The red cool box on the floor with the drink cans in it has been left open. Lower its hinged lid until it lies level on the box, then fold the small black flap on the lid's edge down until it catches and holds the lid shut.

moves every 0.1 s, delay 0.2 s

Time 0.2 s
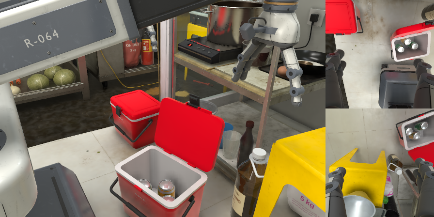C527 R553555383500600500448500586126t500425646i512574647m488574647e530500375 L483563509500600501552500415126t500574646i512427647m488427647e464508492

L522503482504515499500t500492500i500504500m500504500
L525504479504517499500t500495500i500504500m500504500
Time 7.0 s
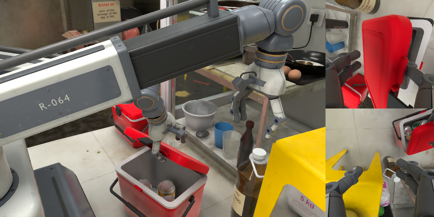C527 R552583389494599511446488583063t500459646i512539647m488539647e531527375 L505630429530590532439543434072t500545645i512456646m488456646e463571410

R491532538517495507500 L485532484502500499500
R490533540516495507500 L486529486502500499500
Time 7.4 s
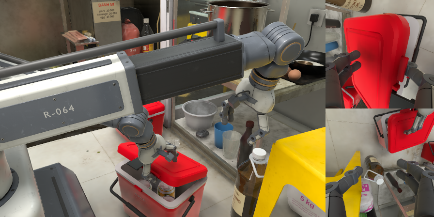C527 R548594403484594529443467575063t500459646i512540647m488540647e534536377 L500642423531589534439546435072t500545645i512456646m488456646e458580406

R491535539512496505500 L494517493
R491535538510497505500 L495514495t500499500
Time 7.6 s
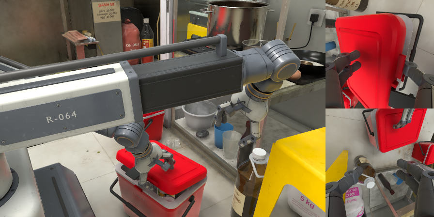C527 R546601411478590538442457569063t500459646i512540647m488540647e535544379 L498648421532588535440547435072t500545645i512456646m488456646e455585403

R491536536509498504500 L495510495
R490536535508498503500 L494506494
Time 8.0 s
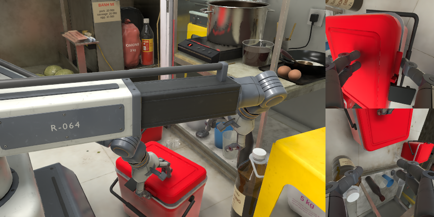C527 R542618428470582549443443559063t500459646i512540647m488540647e537565389 L496654419532588534440547435072t500545645i512456646m488456646e453590401

R491537533502499501500 L492487497498500507500
R491537532 L494479504497500511500
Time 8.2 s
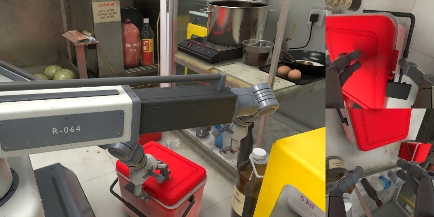C527 R540626436469580552443441557063t500459646i512540647m488540647e536572394 L494653417531589534439546435072t500545645i512456646m488456646e452590400

R491535529501500500500 L491477511497499512500
R491534526 L487481516498499510500
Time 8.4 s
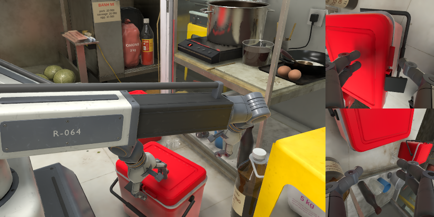C527 R538632441468579552443440556063t500459646i512540647m488540647e536576396 L493651417526591533437542434072t500545645i512456646m488456646e453588400

R492531524 L485489520500499508500
R494528521 L486495520500500506500
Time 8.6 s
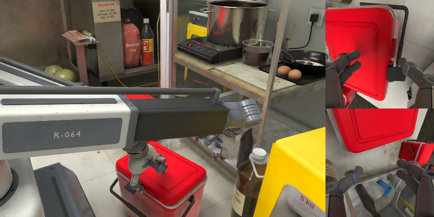C527 R536639446468579552443440556063t500459646i512540647m488540647e535582402 L490647419519593531434535433072t500545645i512456646m488456646e455583402

R495522517 L489499517501500504500
R496517512 L491500512
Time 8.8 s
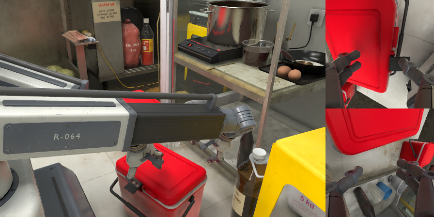C527 R534647452468579552443440556063t500459646i512540647m488540647e533591408 L487645425513594531433531433072t500545645i512456646m488456646e455580407

R497508507 L495500507
hold
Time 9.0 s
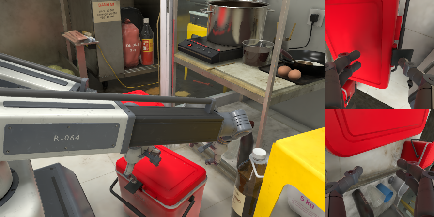C527 R534650454468579552443440556063t500459646i512540647m488540647e533593409 L485645427511594531432530433072t500545645i512456646m488456646e454580408

hold
R500499500
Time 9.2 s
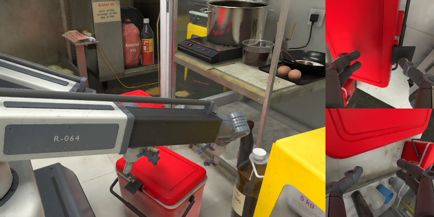C527 R533652455468579552443440556063t500459646i512540647m488540647e533595411 L484645428511594532432531433072t500545645i512456646m488456646e453581410

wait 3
R500497499
L500500500
hold
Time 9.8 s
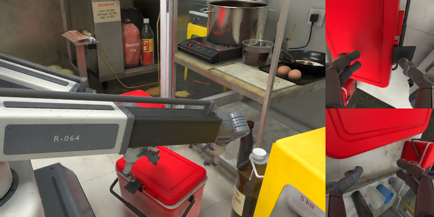C527 R533652456468579552443440556063t500459646i512540647m488540647e533595411 L484645428511594532432531433072t500545645i512456646m488456646e453581409

hold
hold
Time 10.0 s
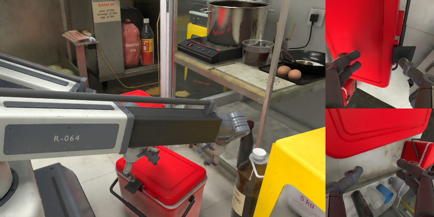C527 R533652455468579552443440556063t500459646i512540647m488540647e533595411 L484645428511594532432531433072t500545645i512456646m488456646e453581409

R499504500 L499504500t500508500i500492500m500492500
R499510500 L499510500t500516500i500484500m500484500
R500514500 L499514499
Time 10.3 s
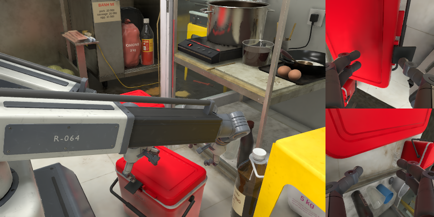C527 R533652455468579552443440556063t500459646i512540647m488540647e533595411 L484646428511594532432531433072t500545645i512456646m488456646e453581410

R500514500 L499514499501501499500
R499514499 L499513499505501496500
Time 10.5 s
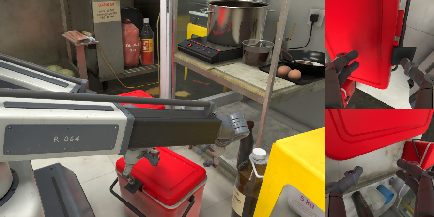C527 R533654455468579552443440556063t500459646i512540647m488540647e533597411 L484648428511594532432531433085t500552646i512449647m488449647e453583410

R497514498 L500512499508502492500t500503500
R497511497 L501509500510502490500t500502500
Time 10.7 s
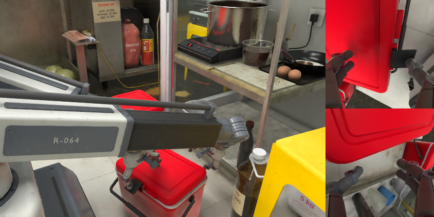C527 R533657455468579552443440556063t500459646i512540647m488540647e533599411 L484651428512594532432531434101t500560646i512441647m488441647e453585409

R497508496 L503507502510502490500
R496505495500501500500 L507505507507501493500
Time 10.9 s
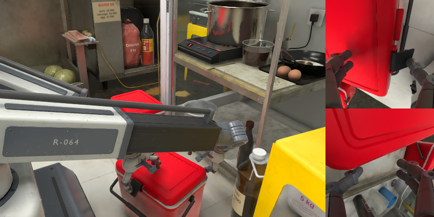C527 R533660455468579552443440556063t500459646i512540647m488540647e532602411 L484653428517591537433538436103t500561646i512441646m488441646e451588407

R494502494 L511504511t500499500
R493499494 L513502514
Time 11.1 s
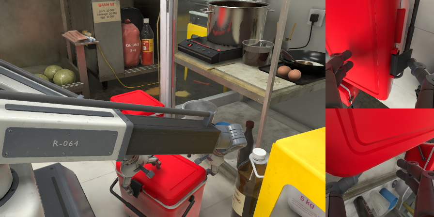C527 R532662454468579552443440556063t500459646i512540647m488540647e531604409 L485655428525586544436549441105t500562645i512440646m488440646e448592404

R494498494 L513501514
R494499494 L513501514t500490502
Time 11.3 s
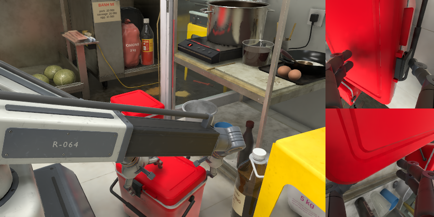C527 R531663453469579553444440556063t500459646i512540647m488540647e530604408 L487656431525586545436550441110t500567644i512440646m488440646e450593406

R493499493 L512501513t500483504
R493499494 L509501510t500477506
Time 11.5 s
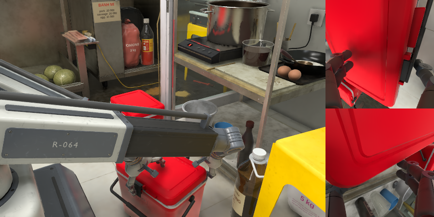C527 R531663452469579553443440556063t500459646i512539647m488540647e530604408 L489656433524587544435548441118t500575641i512440646m488440646e452593408

Lt500470508
Lt500464509
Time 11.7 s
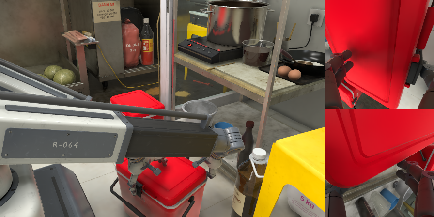C527 R530662452469579553444440557063t500459646i512539647m488540647e530604407 L490656434523587543435547440124t500582638i512440646m488440646e453593409

Lt500459509
Rt500500499i500502499 L506500506t500456508
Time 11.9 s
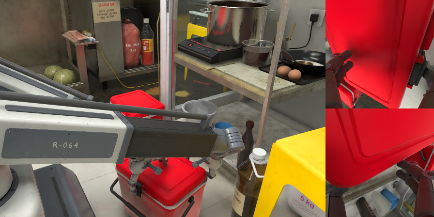C527 R530662452469579553444440557063t500459646i512539647m488540647e530604407 L490656434523587543435546440124t500582638i512440646m488440646e454593409

R495499498t500491499i500511499m500508500 L503500503t500463512i500489500m500489500
R498500501t500480499i500523499m500517500 L497499496t500469513i500487500m500487500
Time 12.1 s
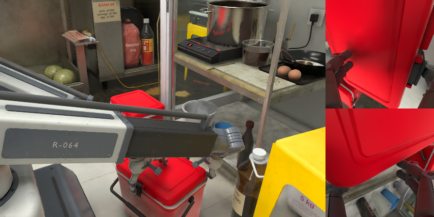C527 R531662452469579553444440557063t500459646i512539647m488540647e530604407 L490656434523588543435546440123t500580639i512440646m488440646e454593409

R501499505t500472498i500536497m500523500 L492498490t500472512i500489500m500489500
R503499508t500463494i500545493m500524500 L489499488t500479508i500495500m500494500
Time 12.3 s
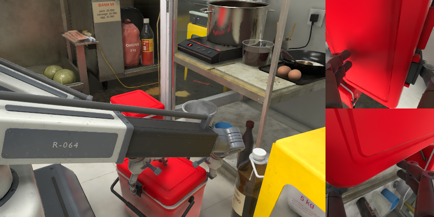C527 R531663452469579553444440557069t500455645i512539647m488543647e530604407 L490656433523587543435546440125t500577642i512435647m488435647e453593409

R505494508t500473495i500535492m500515500 L490497489500500500500t500487504i500498500m500498500
R504486505t500491500i500508499m500511499 L493492494495499505500t500497501
